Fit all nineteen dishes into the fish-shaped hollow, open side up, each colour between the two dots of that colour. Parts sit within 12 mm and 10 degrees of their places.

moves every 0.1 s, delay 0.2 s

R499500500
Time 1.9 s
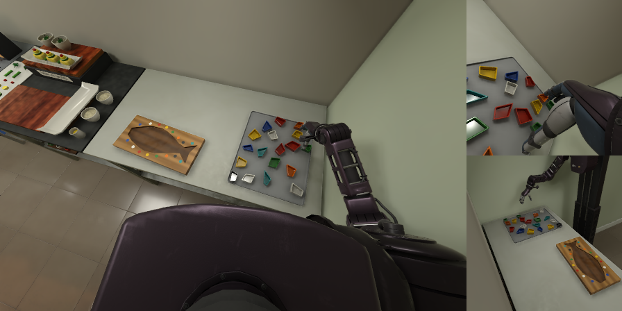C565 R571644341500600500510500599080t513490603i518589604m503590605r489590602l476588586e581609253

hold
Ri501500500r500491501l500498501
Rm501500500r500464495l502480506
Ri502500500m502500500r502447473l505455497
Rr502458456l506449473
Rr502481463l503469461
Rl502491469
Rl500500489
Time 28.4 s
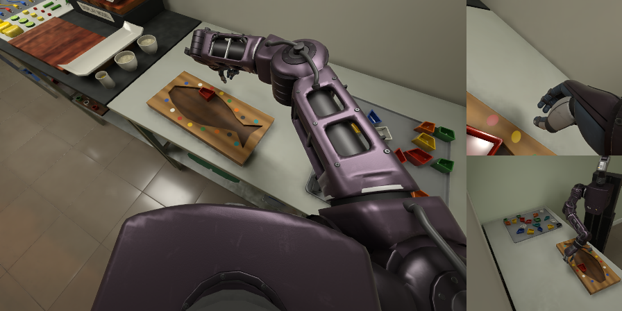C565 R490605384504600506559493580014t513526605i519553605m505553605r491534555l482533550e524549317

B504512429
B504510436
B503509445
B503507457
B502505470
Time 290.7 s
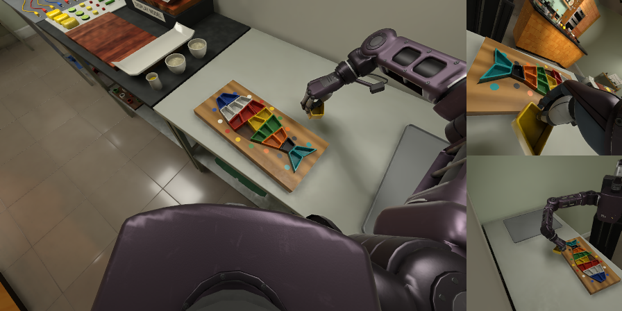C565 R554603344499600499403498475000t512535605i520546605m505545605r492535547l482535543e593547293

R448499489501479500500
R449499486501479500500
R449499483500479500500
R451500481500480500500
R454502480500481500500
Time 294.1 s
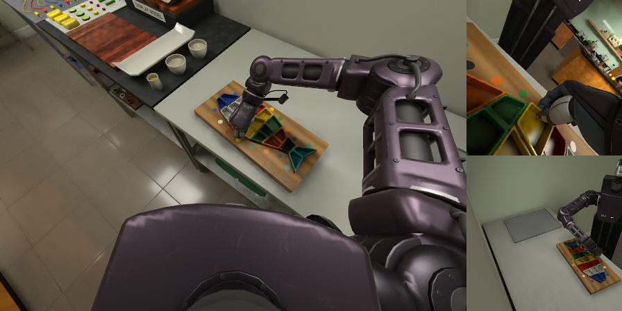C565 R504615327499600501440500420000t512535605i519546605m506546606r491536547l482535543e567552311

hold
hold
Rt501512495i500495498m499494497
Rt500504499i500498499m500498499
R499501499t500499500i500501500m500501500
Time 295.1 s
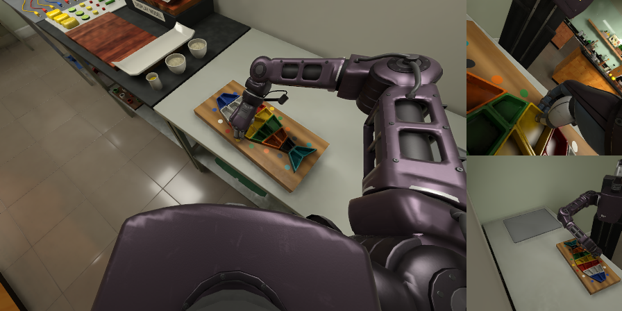C565 R504615327499600501440500420009t512529605i519550604m506550605r491536547l482535543e567551312

R499499499t501500500i501507501r500500504l500499503
R499492499r500500503l500500503
R499484499t500492500i500512500m500510500r500500502l500500501
R499480499t500481500i500517500m500517500l501500501
R498478499i500510500m500513500l501500501
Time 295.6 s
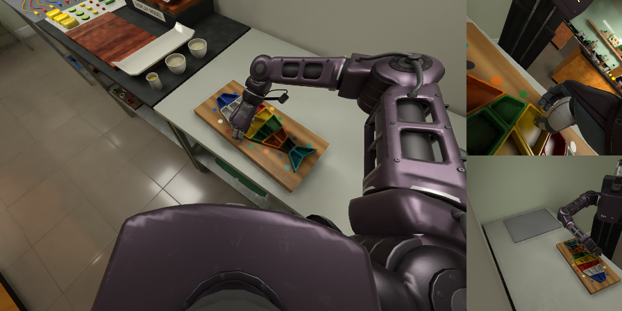C565 R504612327499600500440500420024t513524604i520562605m505559606r491535553l482533548e568550311

R496473499r500500501
R494467498l500500501e495468501
R489460497
R483457495r500499501
R476461492
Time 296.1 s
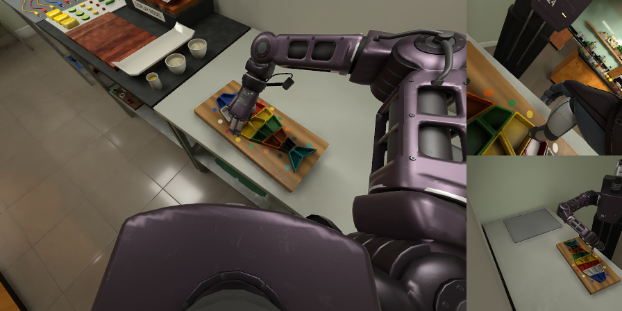C565 R503600327499600501440500420053t513507604i520573605m505572606r491534555l482533550e568543311

R469467491e480480504
R463479488499500499500e472485507
R461491487e472492507
R465498487
R472500489
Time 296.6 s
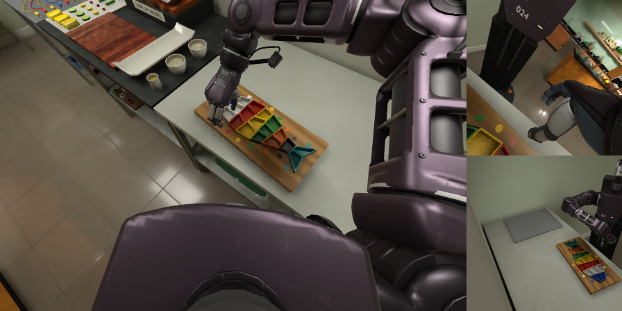C565 R487584322500600500441500420053t513506604i520572605m505572606r491533556l482533550e556531314

R479500491
R486500494
R492500497
hold
R499500499
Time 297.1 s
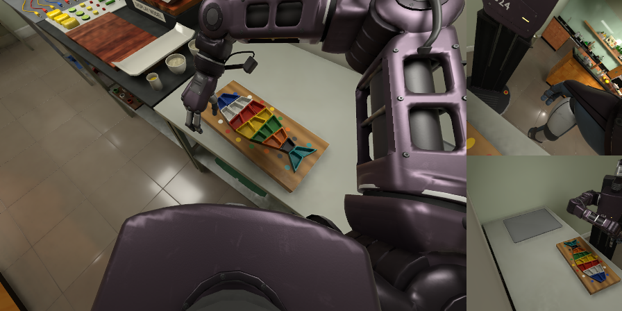C565 R478584318500600500440500420053t513506604i520572605m505572606r491533556l482533550e550531315

hold
hold
hold
hold
hold
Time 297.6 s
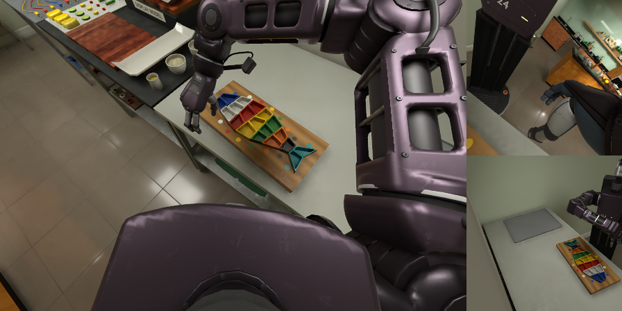C565 R477584318500600500440500420053t513506604i520572605m505572606r491533556l482533550e549531315

hold
hold
hold
hold
hold
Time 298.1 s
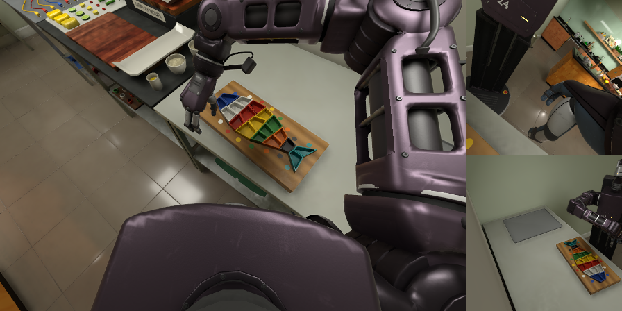C565 R477584318500600500440500420053t513506604i520572605m505572606r491533556l482533550e549531315

done
